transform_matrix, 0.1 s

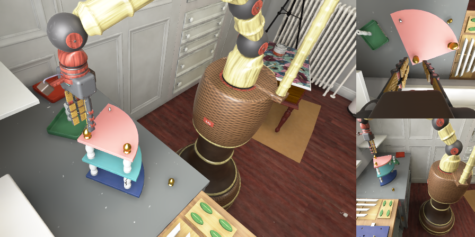R 755 -127 1074, 0 1 -100, -9 100 1, 43. Base. Camera 994 368 1628, -59 -41 -70, -67 73 14
matrix: -0.996 -0.093 -0.001 0.755 -0.093 0.996 0.008 -0.127 0.000 0.008 -1.000 1.074; gripper: 0.043
base: 0.000 0.000 0.000

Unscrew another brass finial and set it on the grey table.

matrix: -0.996 -0.092 -0.001 0.755 -0.092 0.996 -0.002 -0.126 0.001 -0.002 -1.000 1.057
